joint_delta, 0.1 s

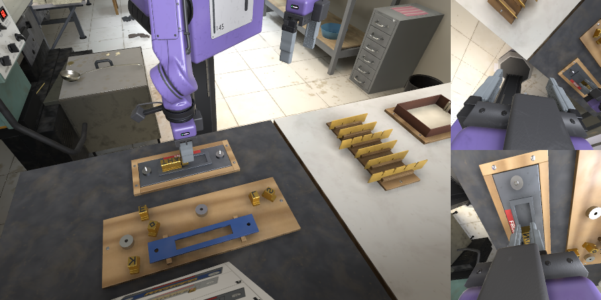R joints 158 4 -30 134 24 -30 -96, 332 -397 46, 0 0 -100, 86 -50 0, 18. L joints 130 3 73 85 102 98 -137, 416 -82 231, 0 0 -100, 0 -100 0, 94. Torso joints 692. Base. Camera 720 -665 526, -48 51 -71, 73 68 -1

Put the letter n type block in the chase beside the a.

R498500503498500501501492 L499500500500500500500500
